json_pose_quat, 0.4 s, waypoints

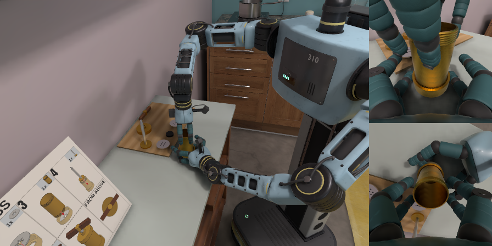R 437 -184 88, 1 0 -100, 33 95 1, 54, tips 19 -35 131, 19 35 131, -19 35 131, -19 -36 131. L 438 -182 31, 17 -97 -18, -98 -18 0, 95, tips 19 55 131, 19 -56 131, -19 -38 134, -19 40 133. Base. Camera 672 512 694, -26 -76 -60, -93 36 -6
{"right": {"position": [0.437, -0.184, 0.088], "rotation": [0.002, 0.165, 0.986, 0.002], "gripper": 0.054, "thumb": [0.019, -0.035, 0.131], "index": [0.019, 0.035, 0.131], "middle": [-0.019, 0.035, 0.131], "ring": [-0.019, -0.036, 0.131]}, "left": {"position": [0.438, -0.182, 0.031], "rotation": [0.412, 0.588, -0.492, 0.492], "gripper": 0.095, "thumb": [0.019, 0.055, 0.131], "index": [0.019, -0.056, 0.131], "middle": [-0.019, -0.038, 0.134], "ring": [-0.019, 0.040, 0.133]}, "base": [0.000, 0.000, 0.000]}

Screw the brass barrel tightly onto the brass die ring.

{"right": {"position": [0.437, -0.183, 0.088], "rotation": [0.003, -0.353, 0.936, 0.002]}, "left": {"thumb": [0.019, 0.056, 0.131], "middle": [-0.019, -0.018, 0.131], "ring": [-0.019, 0.019, 0.131]}}
